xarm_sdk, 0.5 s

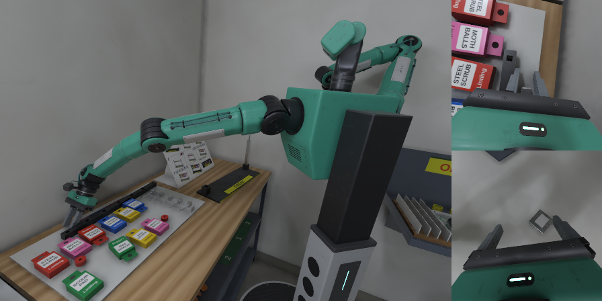R 362 -284 552, 25 -78 -57, 25 63 -74, 110. L 199 969 27, -44 37 -82, 64 77 1, 29. Base. Camera -608 604 608, 91 -27 -31, -25 -96 9
right.set_servo_cartesian([361.6, -284.4, 551.6, -128.0, 20.8, -177.5])
right.set_gripper_position(850)
left.set_servo_cartesian([199.3, 968.5, 26.6, 179.5, -34.9, 140.3])
left.set_gripper_position(227)
base.move(0.0, 0.0, 0.0)

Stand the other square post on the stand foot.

right.set_servo_cartesian([361.6, -284.2, 551.7, -128.0, 20.9, -177.5])
left.set_servo_cartesian([237.4, 942.8, 27.4, 179.7, -34.1, 140.2])
base.move(-0.3, -0.1, 0.0)
